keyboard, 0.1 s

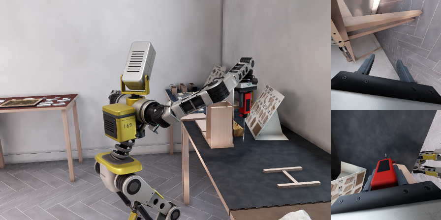R 398 367 1469, 0 100 1, -89 0 -46, 42. L -66 688 2082, 25 64 73, -64 67 -37, 61. Base. Camera 1432, -1 25 97, 100 3 0

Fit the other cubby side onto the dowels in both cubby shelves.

R> x10 L> d15 r8 s6 i3 l5 x17
